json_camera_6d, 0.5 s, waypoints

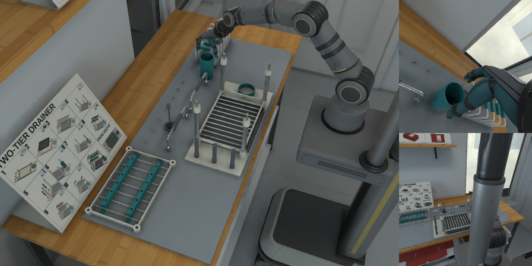R 31 -328 1660, 0 67 74, -80 -44 40, 75, tips 13 -5 105, 20 83 106, 6 83 106. Base. Camera 1141, 0 -67 -74
{"arm": {"position": [0.031, -0.328, 1.660], "rotation": [-0.598, 0.594, -0.539, -0.802, -0.440, 0.404], "gripper": 0.075, "thumb": [0.013, -0.005, 0.105], "index": [0.020, 0.083, 0.106], "middle": [0.006, 0.083, 0.106]}, "base": [0.000, 0.000, 0.000]}

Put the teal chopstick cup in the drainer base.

{"arm": {"position": [0.031, -0.305, 1.683], "rotation": [-0.590, 0.598, -0.542, -0.807, -0.435, 0.398], "gripper": 0.075, "thumb": [0.013, -0.004, 0.105], "index": [0.020, 0.082, 0.105], "middle": [0.005, 0.083, 0.106]}, "base": [0.000, 0.000, 0.000]}
